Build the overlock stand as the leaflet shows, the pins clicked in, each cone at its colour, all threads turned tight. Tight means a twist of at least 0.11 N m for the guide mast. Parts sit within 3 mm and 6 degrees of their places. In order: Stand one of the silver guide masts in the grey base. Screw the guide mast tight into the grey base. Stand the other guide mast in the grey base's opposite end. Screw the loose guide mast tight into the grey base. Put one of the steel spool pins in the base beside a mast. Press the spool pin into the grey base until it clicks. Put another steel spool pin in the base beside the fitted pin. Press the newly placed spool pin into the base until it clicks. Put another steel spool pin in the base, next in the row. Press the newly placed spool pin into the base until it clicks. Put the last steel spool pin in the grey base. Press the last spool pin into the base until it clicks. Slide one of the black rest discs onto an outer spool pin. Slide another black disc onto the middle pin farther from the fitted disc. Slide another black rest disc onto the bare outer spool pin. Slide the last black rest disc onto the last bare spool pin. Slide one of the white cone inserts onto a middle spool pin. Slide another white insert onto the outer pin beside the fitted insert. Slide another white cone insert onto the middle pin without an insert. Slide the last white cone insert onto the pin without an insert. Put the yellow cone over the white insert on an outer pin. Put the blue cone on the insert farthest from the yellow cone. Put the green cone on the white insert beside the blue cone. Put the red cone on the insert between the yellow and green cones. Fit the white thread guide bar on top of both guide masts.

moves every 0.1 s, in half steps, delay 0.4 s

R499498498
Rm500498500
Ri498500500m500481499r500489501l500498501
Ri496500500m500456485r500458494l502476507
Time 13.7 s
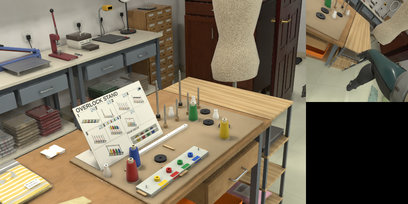C524 R691693681499600501442499581096t515488623i521606624m504606625r487607622l472604602e768607622

Ri495500500m502445462r502437467l506446496
Rm502459456r503449447l507439468
Ri498500500m502482469r502477457l505461455
Rl501489465
Rm500499494r500500496l500501484
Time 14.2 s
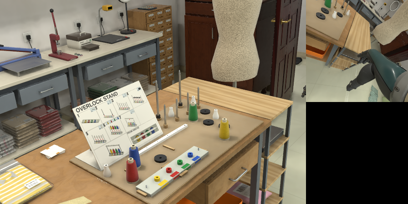C524 R691692681499600501442499581086t515488623i518605624m504572617r487577620l473589608e768607622

Rm500500495r500500498l500501494
Rr500501495l501500497
R495500497499502504500r500501496
R487500495494506507500r500500498
R479498493491508512500r500500499
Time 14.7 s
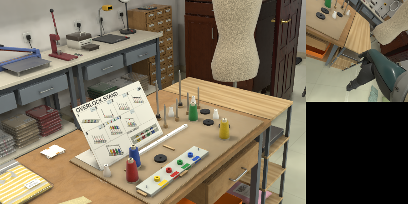C524 R691692681499600501442499581071t515488623i516605624m506543577r490540571l478539562e768607622

R471496491487512520500
R463496489484516525500
R456494487479518528500
R447490488476522533500
R441484490470526538500e497526512
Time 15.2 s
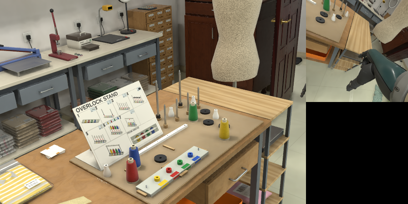C524 R688692680492600496446499584072t515488623i515605624m506543574r490540566l479539560e768608623

R436478493466528541500e494528515
R432470494463530545500e494526515
R427464497457532550500
R424456500453534552500
R422448506448536554500
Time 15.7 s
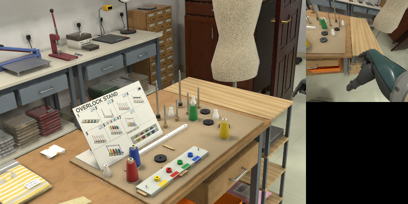C524 R673689677461589478463506593072t515488623i515605624m506543574r490540566l479539560e767613626

R423440513444536555500
R426434519440538556500
R428432526435538557500
R433430531431538558500
R437428539425536556500
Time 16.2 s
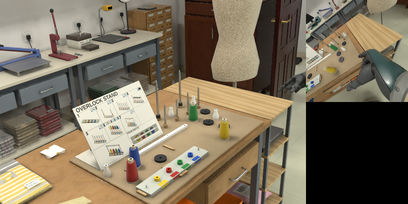C524 R652676678418547467483535592072t515488623i515605624m506543574r490540566l479539560e764619631

R442430544421536555500e467516537
R445436549419534555500e464508539
R449440552417534554500
R455450551412532551500
R457458550410530549500
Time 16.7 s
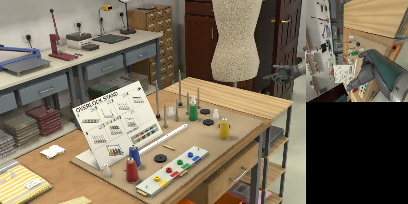C524 R636658687402489485482574565072t515488623i515605624m506543574r490540566l479539560e758627639

R458468548410530549500
R461480544409530544500
R461488536410528542500
R461494528411526538500
R460502519411526537500
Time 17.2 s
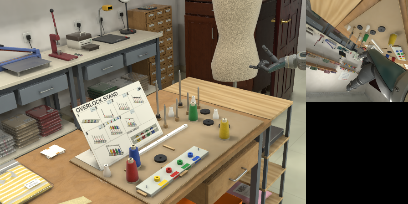C524 R624642706425453545448585501072t515488623i515605624m506543574r490540566l479539560e747628650

R460506511414526533500
R459510501417526530500
R463510493418528526500
R468508488418530524500
R475506486419534522500
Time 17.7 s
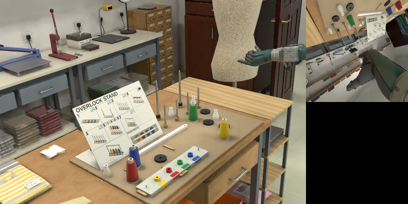C524 R614642717455489588417542463072t515488623i515605624m506543574r490540566l479539560e734625658

R481504483421538520500e460454511
R492500484424546519500e465446508
R503494486426552515500e470460505
R512494484431552514500e479478503
R514488485440550512500e483482502
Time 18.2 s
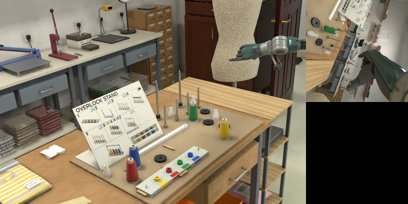C524 R607647715476549584403494475072t515488623i515605624m506543574r490540566l479539560e722621663

R513488480446548510500e483484502
R510488476451544507500e483486502
R508486473457538506500e487488501
R508486475462534503500e487490501
R506486475469530503500e485486501
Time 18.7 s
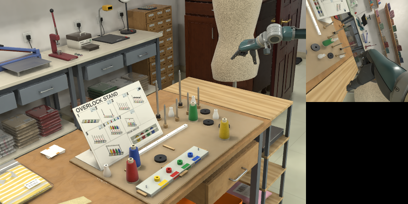C524 R609647710496589545406481529072t515488623i515605624m506543574r490540566l479539560e715612665

R506486477473524502500
R505490481479520501500
R504492484485514501500
R501494488490508500500
hold
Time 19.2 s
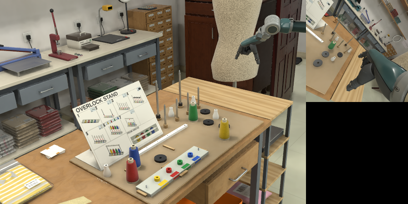C524 R612645703500599511422493563072t515488623i515606624m506543574r490540566l479539560e711608665

R499498496498502500500
hold
hold
hold
R499498496
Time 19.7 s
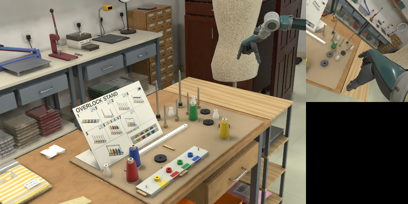C524 R612643700500600500428500570072t515488623i515606624m506543574r490540566l479539560e710606665

R499498494
hold
R499498494
R499498496
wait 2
B504503505
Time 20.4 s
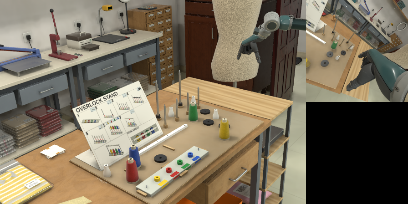C524 R612643700500600500429500570072t515488623i515606624m506543574r490540566l479539560e710606665

B511509516
B521518531
B530527544
B537534554
B542538562
B544541567
B545542568
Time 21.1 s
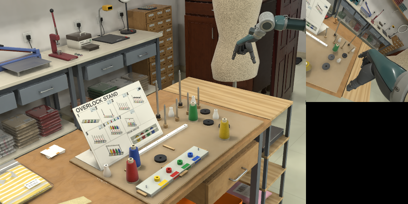C524 R602643699500600500426500567072t515488623i515606624m506543574r490540566l479539560e699606668

B544541566
B541538563
B536534556
B530528546
B523521534
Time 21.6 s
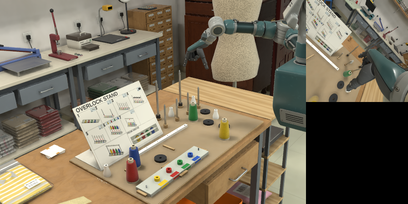C524 R538643684501600500412501548072t515488623i515606624m506543574r490540566l479539560e641606676

B515512521
B506504508
hold
hold
hold
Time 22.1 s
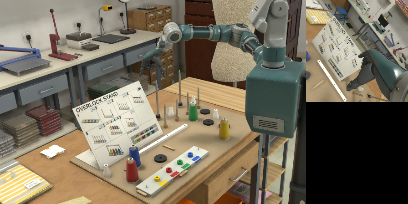C524 R489643660501600500405501531072t515488623i515606624m506543574r490540566l479539560e594606673

hold
hold
hold
hold
hold
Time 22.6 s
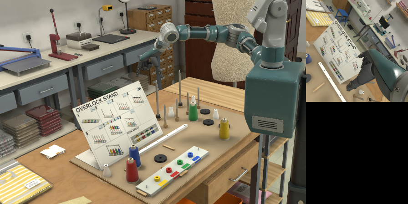C524 R488643659500600500404500530072t515488623i515606624m506543574r490540566l479539560e590606673

R501492504
R500488516500504500500t500503501i500498501
R502502542500508500500t500508501i500492501
R505522567502512500500t500511501i500488501
R507536590502518500500t500512500i500489500
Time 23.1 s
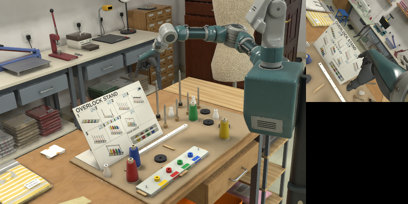C524 R487643658500600500404501529072t515488623i515606624m506543574r490540566l479539560e589606673

R509542599500524500500t500512500i500493499
R511540603501526502500t500512500i500492499e511514505
R511538601501524502500t500514500i500488500
R513530602502522500500t500513500i500488500
R516532605502520500500t500511500i500488500
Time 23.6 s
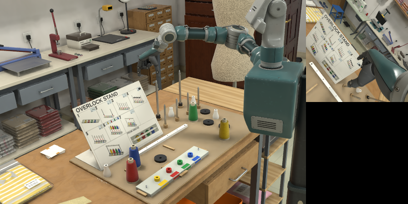C524 R487646673500600500407500538054t515499624i516592626m506543574r490540566l479539560e591609674

R521530604502514500500t500509500i500488500
R524530596t500508500i500493500
R522530571t500502500i500495500e494514501
R518528545t500503500i499497500
R510516519t500505499i500493499l500500499
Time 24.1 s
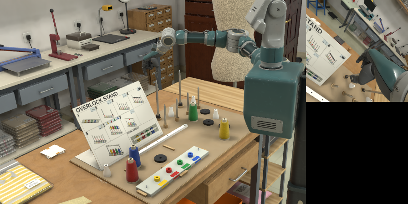C524 R490656701500600500418500557027t515518624i516577625m506543574r490540566l479539560e593613675

R505506503t502522494i503478493m500500498r500500497l500501498
Rt500504499i500496499m500500501r501500500l500501500
Rt500495501i499507501m500500501r500500501l500500501
R501500496i498513504
R501510494
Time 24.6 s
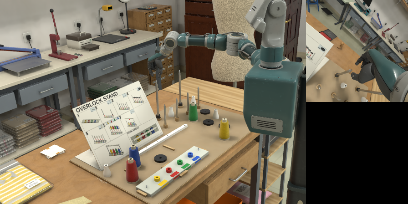C524 R495664719500600500419500559014t515526624i515567625m506543574r490540566l479539560e593617675

R499524494501500502500
R501540494
R501548496
R501544496
R501532496
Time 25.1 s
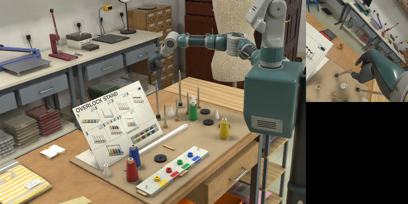C524 R495665719500600500419500559013t515527624i515567626m506543574r490540566l478539560e593617675

R501516494
hold
hold
Rt500502501i500496500
Rt500504501i500494500
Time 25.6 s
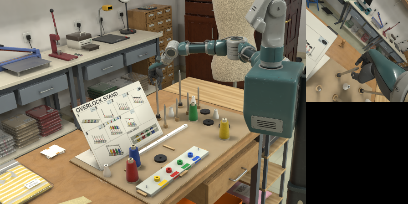C524 R495676719499600501419499559014t515526624i515567626m506543574r490540566l478539560e593622675

Rt499505500i500494500
Rt499506500i500493500
Rt500506500i501494500
Rt500505500i501493500
Rt500506500i501493500
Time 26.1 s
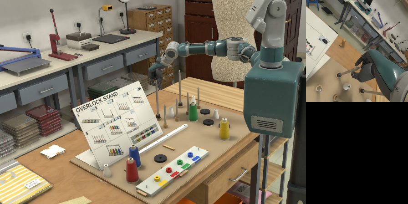C524 R495677718499600501419499559009t515529625i515563626m506543574r490540566l478539560e593622675

Rt501505498i501495498
Rt501510496i501490496m500500497r500500498l501500498
Rt502515494i502486494r500500497l501500497
Rt502515495i502486494m500500497
Rt502516495i503485494m500500497r500500497l501500497
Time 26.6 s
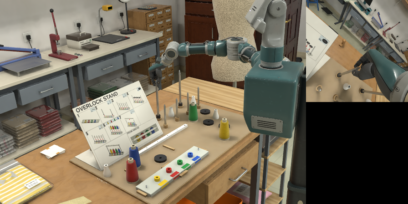C524 R495677718499600501419499559001t515534625i516557627m506543574r490540566l478539560e593622675

Rm500500497r500500497
Rm500500497l501500498
Ri502484494m500500497r500500497l500500498
Rt503516495m500500497l500500498
Rm500500497r500501497l500500498
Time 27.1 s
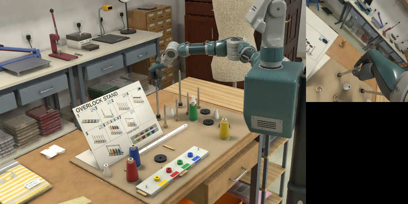C524 R495677718499600501419499559000t514535624i517555625m506544570r490540562l479539556e593622675

Rt504517494m500500497l500501498
R503496497
Rm500501498r500501498l500501499
hold
hold
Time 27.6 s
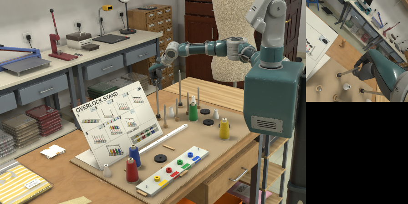C524 R495677718499600501419499559000t514535624i517555626m506544566r490540558l479539553e593622675

R501482496r499501499l500501499
R501464494
R500442490
R502426484e502472499
R501418469e504466499
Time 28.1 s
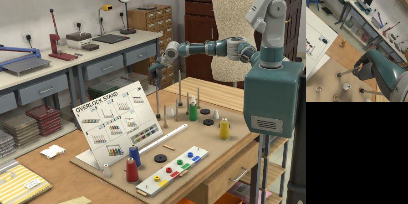C524 R495676718499600501419499559000t514536624i517555626m506545563r490541556l478540552e593622675

R500418455e504466499
R500422440e504470499
R499428426500498500500e504472499
R498438413498494500500t505516494r500501500e507474497
R498446403498494500500
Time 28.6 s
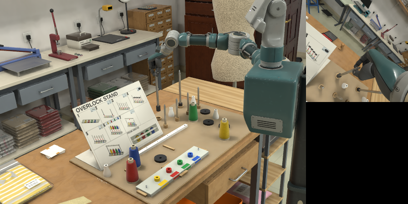C524 R495660714499600501419498559000t514536624i517556626m506545563r490542556l478541551e595616675

R498454397500494498500
R494462394500492498500
R493472391498492500500
R493478389498492500500e485484494
R494484388500492500500e481480492
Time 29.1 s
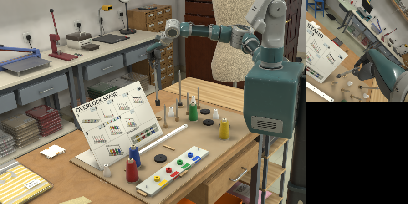C524 R494643693498600501417498556000t516536624i517556626m506545563r490543556l478541551e597609675

R494490388500492500500e476484490
R494498388500492500500e470488489
R492502387498492500500e464488487
R491508389498490500500e459490484
R489512389500490500500e453490481
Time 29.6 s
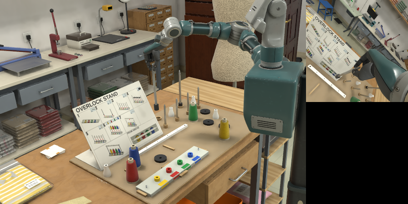C524 R492637665499600501413498550000t516536624i517556626m506545563r490543556l478541551e594604673

R491516389500492500500
R491518389500492500500t502516495
R489522391498490500500
R488524392498490500500e440496465
R488528392500492500500e437496461
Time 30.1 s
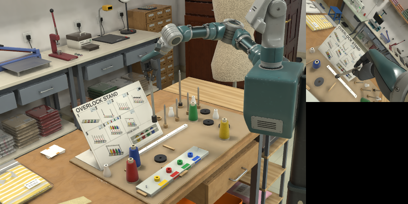C524 R490639636498600501410498543000t516536624i517556626m506545563r490543556l478541551e584600669

R490532393500492500500e434500456
R488536394500492500500e435506454
R488538396500492500500e434510447
R488540396500492500500e435512444
R489542397500492500500
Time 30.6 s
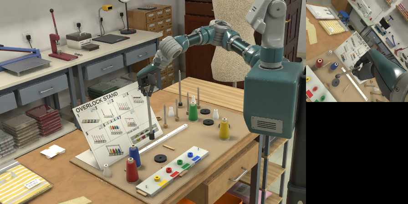C524 R486646607499600500407499536000t516536624i517556626m506545563r490543556l478541551e568599661

R489544399500494500500
R489544401500494500500
R490540411500494502500e452520435
R491532424500496502500e462512442
R495522441
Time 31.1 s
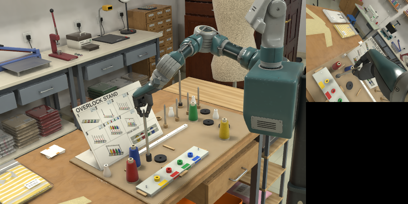C524 R483657580499600500404499529000t516536625i517556626m506545563r490543556l478541551e551601646

R499512459500498500500
R501504478
R502500492
hold
hold
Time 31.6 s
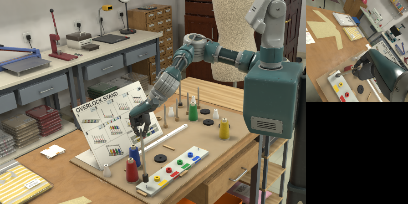C524 R480666560499600500403499525000t516536625i517556626m506545563r490543556l478541551e539605630

hold
hold
R502500500
hold
hold
